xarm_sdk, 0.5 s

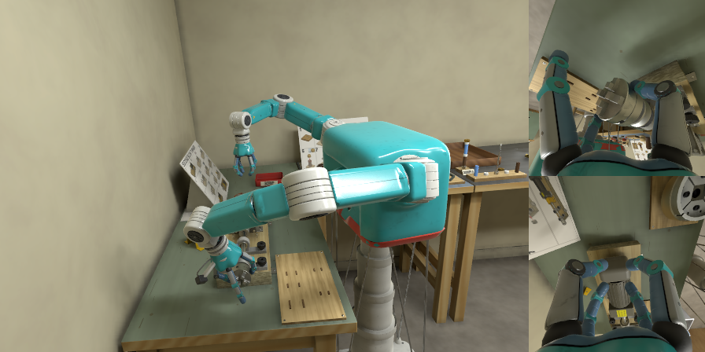R 405 -334 200, -1 0 -100, -49 87 0, 38, tips 0 -26 123, 26 0 123, 0 26 123, -26 0 123. L 489 182 77, -36 -22 -91, 93 -13 -34, 50, tips 0 32 122, 81 0 119, 0 -31 122, -98 0 107. Base. Camera 501 958 634, -12 -93 -33, -98 16 -8
right.set_servo_cartesian([404.6, -334.5, 200.4, 179.7, -0.3, -150.8])
right.set_gripper_position(258)
right.move_thumb(0.0, -25.5, 122.8)
right.move_index(25.7, 0.0, 122.9)
right.move_middle(0.0, 26.2, 123.3)
right.move_ring(-26.1, 0.0, 122.9)
left.set_servo_cartesian([489.2, 182.3, 77.2, -159.2, 14.5, 87.8])
left.set_gripper_position(335)
left.move_thumb(0.0, 32.3, 121.7)
left.move_index(81.3, 0.0, 119.1)
left.move_middle(0.0, -30.9, 122.2)
left.move_ring(-98.1, 0.0, 106.7)
base.move(0.0, 0.0, 0.0)

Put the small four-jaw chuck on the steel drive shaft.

right.set_servo_cartesian([404.1, -334.7, 200.6, 179.7, -0.2, -150.8])
right.set_gripper_position(256)
right.move_thumb(0.0, -25.6, 122.8)
right.move_index(25.6, 0.0, 122.9)
right.move_middle(0.0, 26.3, 123.3)
right.move_ring(-25.8, 0.0, 122.9)
left.set_servo_cartesian([488.7, 177.5, 78.1, -159.2, 14.5, 87.8])
left.set_gripper_position(235)
left.move_thumb(0.0, -5.5, 99.0)
left.move_index(81.0, 0.0, 119.2)
left.move_middle(0.0, 19.8, 80.2)
left.move_ring(-97.9, 0.0, 106.9)
